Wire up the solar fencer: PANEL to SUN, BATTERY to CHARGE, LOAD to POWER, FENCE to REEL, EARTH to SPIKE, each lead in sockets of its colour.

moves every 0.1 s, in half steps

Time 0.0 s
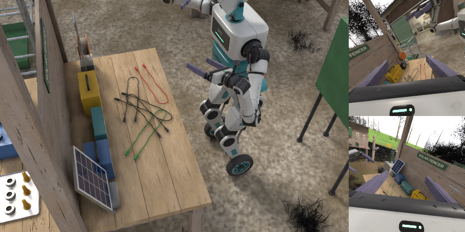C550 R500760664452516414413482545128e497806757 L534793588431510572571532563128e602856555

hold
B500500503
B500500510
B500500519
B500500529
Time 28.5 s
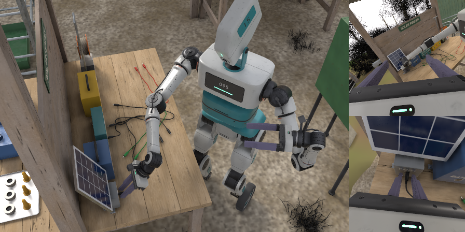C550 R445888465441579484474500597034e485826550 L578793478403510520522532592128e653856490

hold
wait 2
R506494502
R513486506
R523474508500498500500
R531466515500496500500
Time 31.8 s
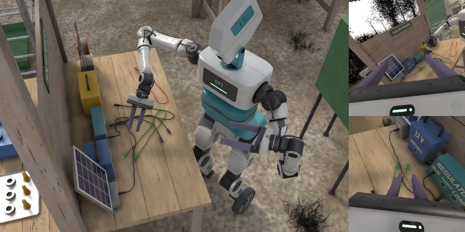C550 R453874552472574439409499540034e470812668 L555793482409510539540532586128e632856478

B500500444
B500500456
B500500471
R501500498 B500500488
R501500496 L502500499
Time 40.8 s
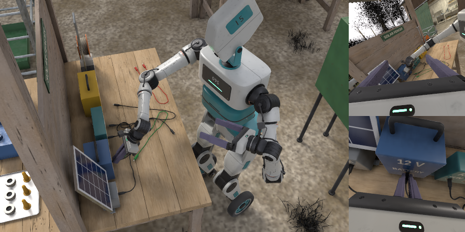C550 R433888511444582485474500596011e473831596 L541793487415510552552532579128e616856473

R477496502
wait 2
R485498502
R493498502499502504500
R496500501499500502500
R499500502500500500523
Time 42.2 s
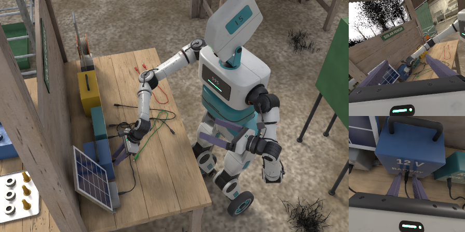C550 R432888511444581485474500597034e473831596 L541793487415510552552532579128e616856473

hold
R506494502
R514484504
R527472507
R539464510500496500500
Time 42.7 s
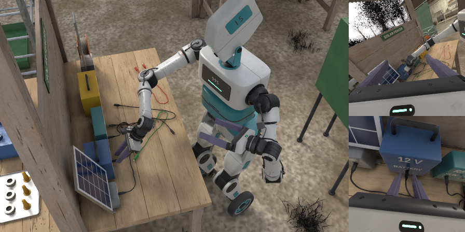C550 R437883512444581484473500596034e472830597 L541793487415510552552532579128e616856473

R549466519502484501500
R552472528502474501500
R555482535500460500500
R558494540500448500500
R559502544501442498500
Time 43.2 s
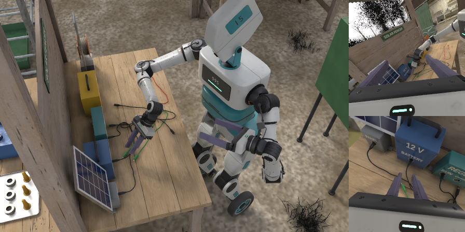C550 R452878521451581466442499581034e466829613 L541793487415510552552532579128e616856473

R560504545501440498500
R562504545500440500500
R562506547500438500500
R562504547501438498500e502476594
R564504548501438498500
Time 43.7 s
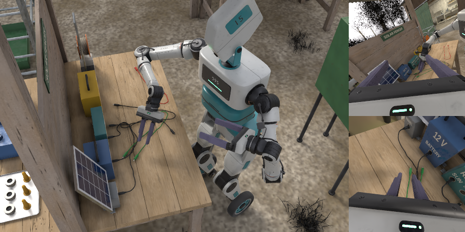C550 R469878534478581445407499537034e465827641 L541793487415510552552532579128e616856473

R565504550501438498500
R565504552501440498500
R563502552500440500500
R563502552500438500500
R562504554500438500500
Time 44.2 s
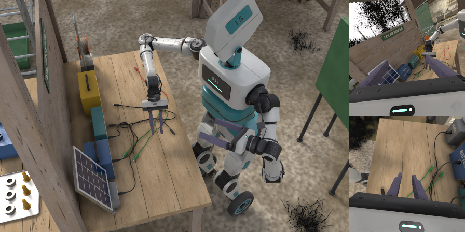C550 R486879548511581442402499480034e469821661 L541793487415510552552532579128e616856473

R564506554501440498500
R562512554501448498500
R557520552500460500500
R547528548502474501500
R537530539502484501500
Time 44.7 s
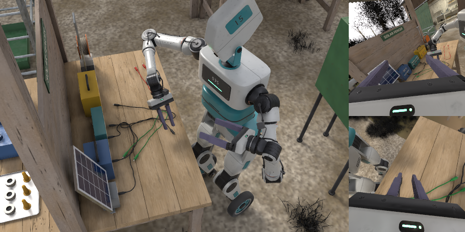C550 R501884562532581450416499445034e473820669 L541793487415510552552532579128e616856473

R524524525
R515516514
R509508506
hold
hold
hold
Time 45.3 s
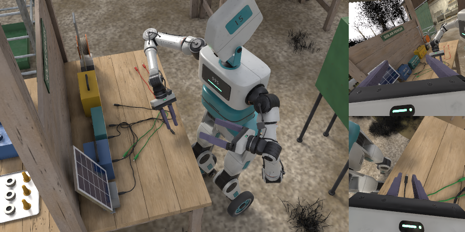C550 R504887565533581451417499444034e475820672 L541793487415510552552532579128e616856473

R498506499
R498514499500500500496
R499522502
R498528501501502498493
R498532499e497504495
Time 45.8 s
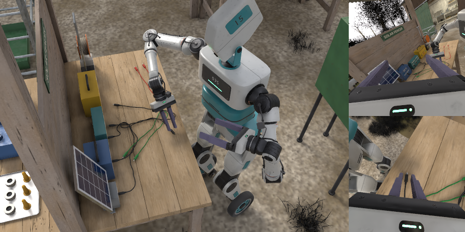C550 R504893565533581451417500445027e475822671 L541793487415510552552532579128e616856473

R500532500
R498522501
R499516502
hold
hold
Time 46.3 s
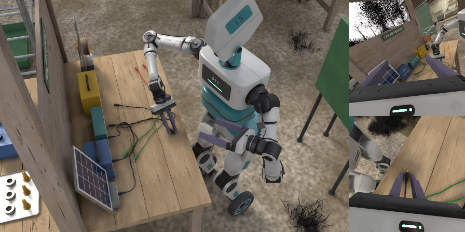C550 R504897565533581451417500445027e475823670 L541793487415510552552532579128e616856473

R500500500500500500473
hold
hold
hold
hold
hold
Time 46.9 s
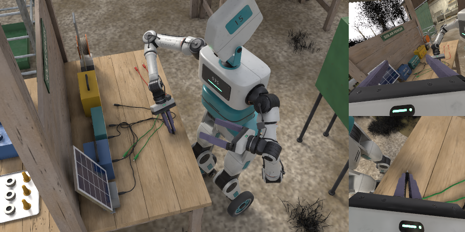C550 R504897565533581451417500445012e475823670 L541793487415510552552532579128e616856473

R496490501
R490478499
R478462496500504500500
R467452491500512500500
R453454481500524500500
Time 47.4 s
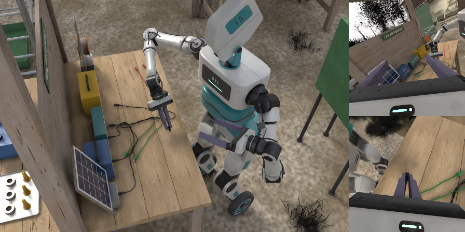C550 R498888564530581449413500450012e475820672 L541793487415510552552532579128e616856473

R439462472500536500500
R426476466500550500500
R418488466500560500500
R416494472499566502500
R416496480499566502500
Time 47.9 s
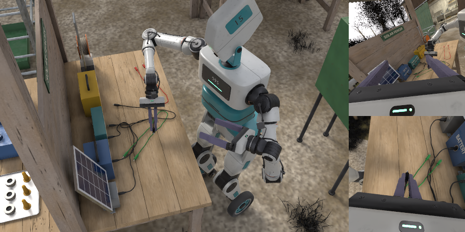C550 R477884556500581441400500500012e474820670 L541793487415510552552532579128e616856473

R417496493500566500500
R418496505500568500500e493504488
R422496514500568500500
R424496523500566500500
R422496529500566500500
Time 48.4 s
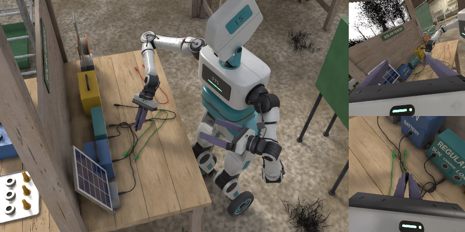C550 R455883559466581452419501558012e472822666 L541793487415510552552532579128e616856473

R421496531499566502500
R420496530499566502500
R418498528500564500500e483510454
R420504520500556500500e483508454
R424512513502544501500
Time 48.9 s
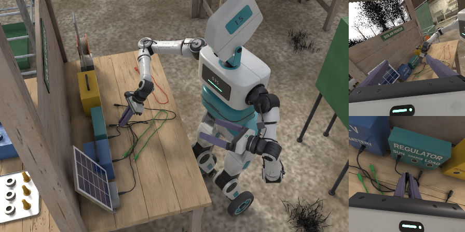C550 R433883566445581478464500593012e468825657 L541793487415510552552532579128e616856473

R436520506502530501500
R452522500500516500500
R469520498
R483514495
R493506496499500502500
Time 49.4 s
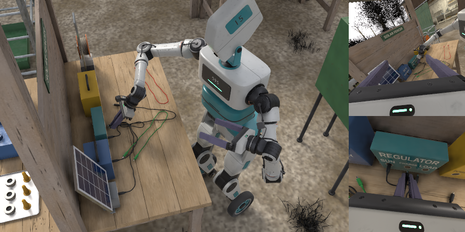C550 R423888566443581485474500597012e467828651 L541793487415510552552532579128e616856473

R498502499
hold
hold
R498498499
R497498497
R493498496
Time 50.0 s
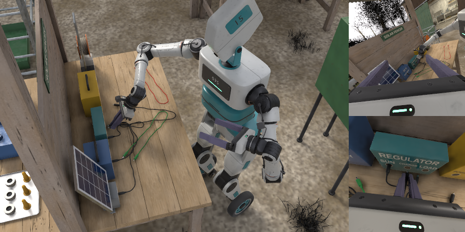C550 R423888565443581485474500597012e467828651 L541793487415510552552532579128e616856473

R491500496
R490500497
R490500497
R490500497
R492500498
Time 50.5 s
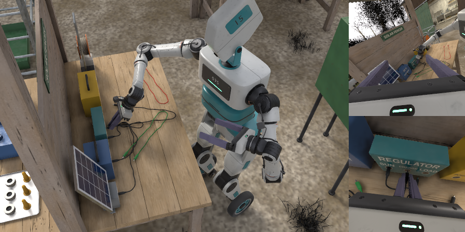C550 R420887565443581485474500597012e467828650 L541793487415510552552532579128e616856473

R490500497499500502500
R488498499
R488498499
R484498498
R482498497499502504500
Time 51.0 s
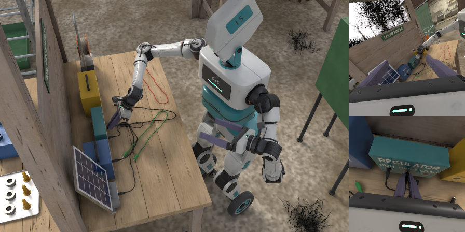C550 R419887564444581485474500596012e467828649 L541793487415510552552532579128e616856473

R478496498
R476496498498500506500
R474496497
R472496497498502508500
R474496497
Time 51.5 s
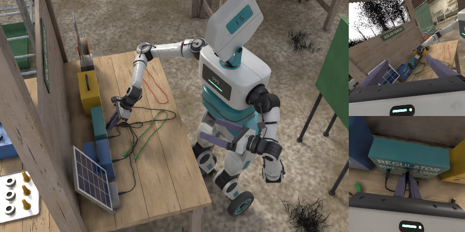C550 R418887564444581485474500596012e467828649 L541793487415510552552532579128e616856473

hold
hold
R486498498499500504500
R494498500
R496500499499500502500
R500500500499500502522
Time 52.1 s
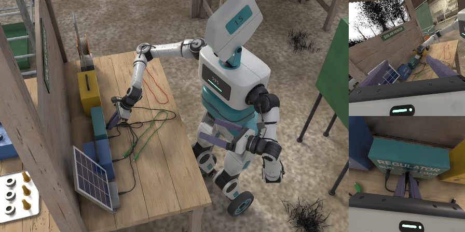C550 R418888564443581485474500597012e466828649 L541793487415510552552532579128e616856473

hold
R500500500500500500500
hold
hold
hold
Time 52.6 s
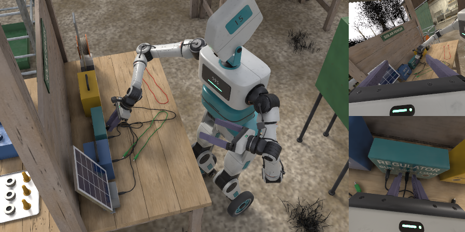C550 R418887564443581485474500597034e467828649 L541793487415510552552532579128e616856473

hold
hold
R504494501
R507484504
R512470509500502500500
R517464515500504500500
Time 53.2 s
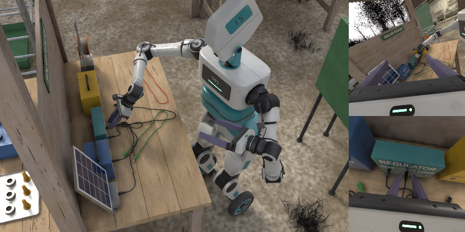C550 R420883565443581485475500597034e467827650 L541793487415510552552532579128e616856473

R513466528500510500500
R508474541500516500497
R501498544502518501500
R494520540502518501500
R489532524501512498500
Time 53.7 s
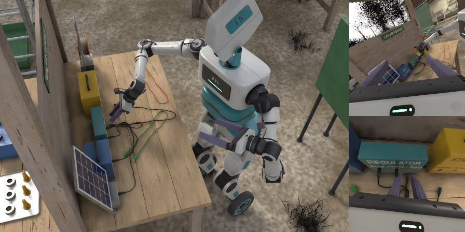C550 R421882575441581494489500599031e468826654 L541793487415510552552532579128e616856473

R491536512501506498500e501504502
R495530503500502500500
R496518499
R498510499
hold
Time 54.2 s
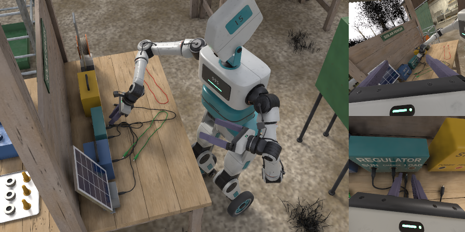C550 R420887576441581494490500600031e468827654 L541793487415510552552532579128e616856473

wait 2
R500506500
R500512500500500500497
R500522500
R500528500
R500532500
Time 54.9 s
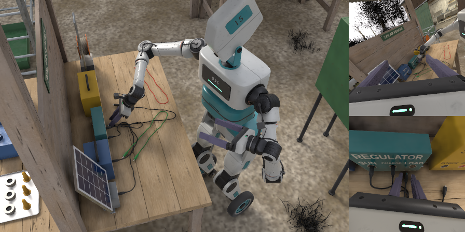C550 R420892576441581495490500600028e468829654 L541793487415510552552532579128e616856473

R502530501
R502524501500498500500
R500516500
hold
R500502500
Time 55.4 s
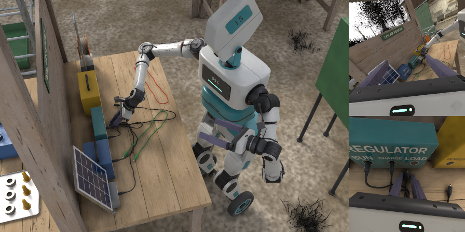C550 R420897576441581494489500599028e469831654 L541793487415510552552532579128e616856473

R500500500500500500472
hold
hold
hold
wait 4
R503492503
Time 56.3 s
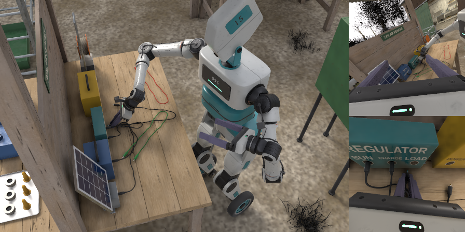C550 R420897576441581494489500599012e469831654 L541793487415510552552532579128e616856473

R507482504
R511466507
R515454512500498500500
R518450517500490500500
R515454523500484500500
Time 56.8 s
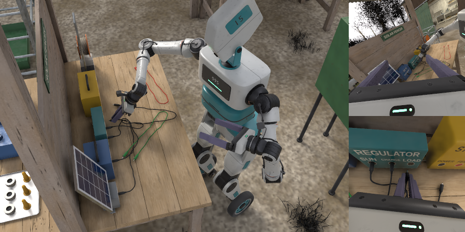C550 R423888579441581492486500599012e470827659 L541793487415510552552532579128e616856473

R503472519500482500500
R491492512501484498500
R481508503500490500500
R476516498500494500500
R480518497
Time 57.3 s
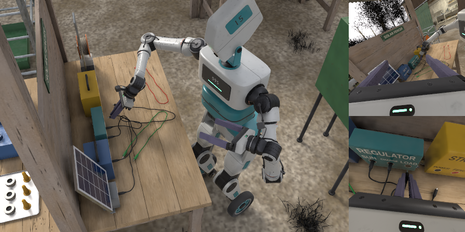C550 R421886582443581485474500597012e472823665 L541793487415510552552532579128e616856473

R486512496
hold
hold
R500500500
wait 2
R496500499
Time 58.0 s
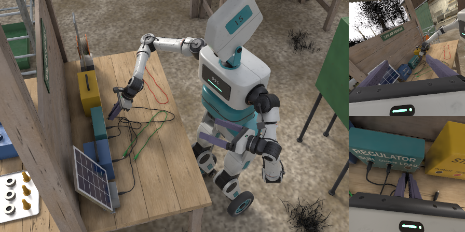C550 R419887581443581485474500597012e472824665 L541793487415510552552532579128e616856473

R492502498499500502500
R490500497
R492500500
R492500498
R492500498
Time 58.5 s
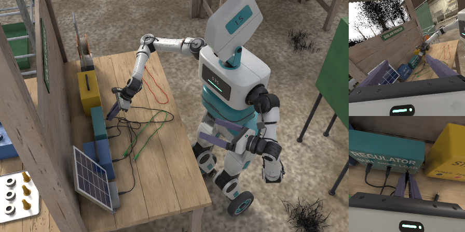C550 R416888581443580485474500597012e471824664 L541793487415510552552532579128e616856473

R492498498
R490498499
R488498499
R488498499499502504500
R484498498
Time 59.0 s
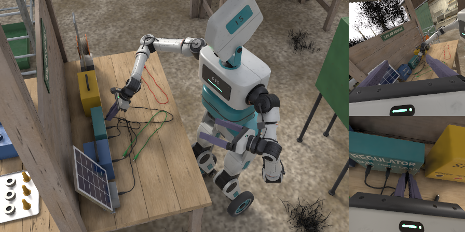C550 R415888580443581485474500597012e471825663 L541793487415510552552532579128e616856473

R482496499
R480496499499500504500
R476496498e497494497
R474494497
R474494497
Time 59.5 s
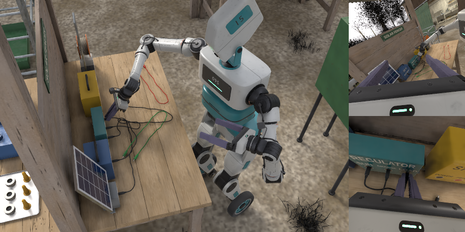C550 R414888580444581485474500597012e470824662 L541793487415510552552532579128e616856473

hold
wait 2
R485496500
R494498500499500504500
R498500501
R500500500499502502523
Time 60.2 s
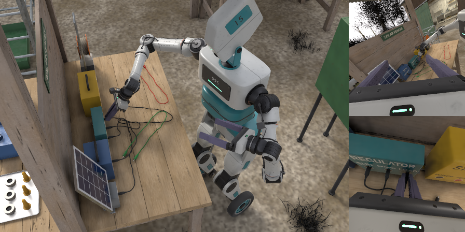C550 R414888580443581485474500597012e470824663 L541793487415510552552532579128e616856473

hold
R500500500500500500500
hold
R500500500
hold
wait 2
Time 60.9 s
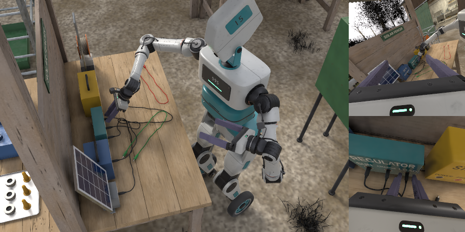C550 R414888580443581485474500597035e470824663 L541793487415510552552532579128e616856473

R506494502
R514486504
R523476508
R531468515500502500500
R534466530500510500500
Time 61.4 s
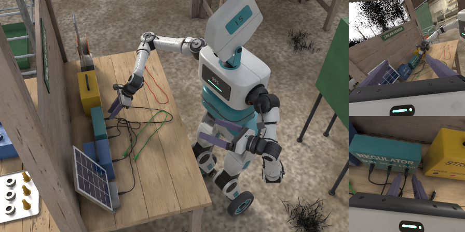C550 R420882583442581486476500597035e472822666 L541793487415510552552532579128e616856473

R528472549502520501500
R516486571502532501500
R508500587501538498500
R503514592501536498500
R500524587500532500500
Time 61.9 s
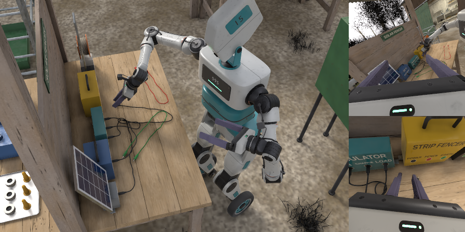C550 R423881604441581503505500600035e476819674 L541793487415510552552532579128e616856473

R500530570500520500500
R500532554501510498500
R499524535
R499516518
R500508508
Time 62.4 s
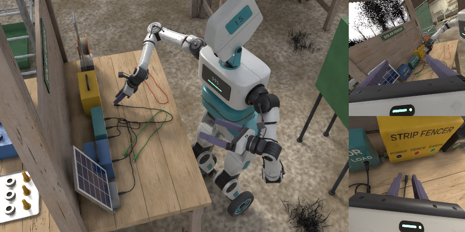C550 R423887615442581508513500599035e481817680 L541793487415510552552532579128e616856473

hold
R500500500
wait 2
R500506500
R500512500500500500495
R500522500
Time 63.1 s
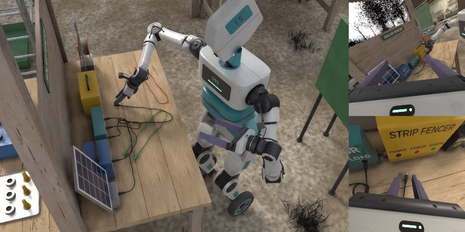C550 R423889615442581508513500599035e481817680 L541793487415510552552532579128e616856473

R498528499499502502493
R498532499
R498530499
R500524500
R500516500
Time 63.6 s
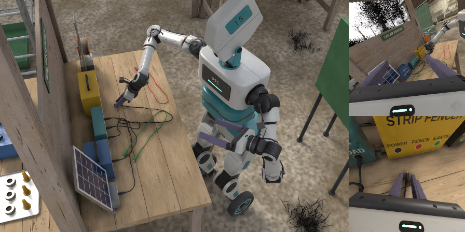C550 R423897615441581508514500599028e480820679 L541793487415510552552532579128e616856473

hold
hold
R500500500500500500472
hold
hold
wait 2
